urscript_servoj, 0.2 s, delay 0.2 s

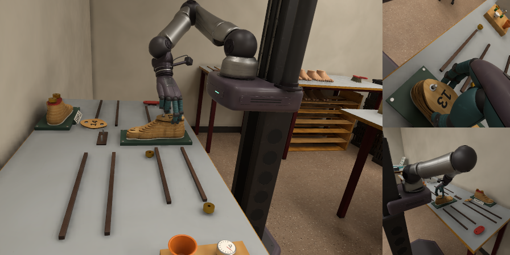R joints 70 73 75 133 -57 49 -58, 297 50 85, -1 -12 -99, -23 97 -11, 48, tips 16 15 124, 24 78 125, 6 78 125, -10 43 56, -22 41 51. Torso joints 696. Base. Camera 458 899 378, -25 -90 -35, -97 23 10
servoj([1.2156, 1.2696, 1.3165, 2.3144, -1.0024, 0.8623, -1.0137])
rq_move(127)
set_thumb([0.016, 0.015, 0.124])
set_index([0.024, 0.078, 0.125])
set_middle([0.006, 0.078, 0.125])
set_ring([-0.010, 0.043, 0.056])
set_little([-0.022, 0.041, 0.051])
set_torso([0.696])
set_base([0.000, 0.000, 0.0000])

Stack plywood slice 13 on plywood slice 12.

servoj([1.2880, 1.3517, 1.3095, 2.3020, -0.9754, 0.8708, -1.1229])
rq_move(166)
set_thumb([0.017, 0.033, 0.121])
set_index([0.023, 0.068, 0.124])
set_middle([0.006, 0.069, 0.123])
set_ring([-0.011, 0.042, 0.056])
set_little([-0.021, 0.041, 0.051])
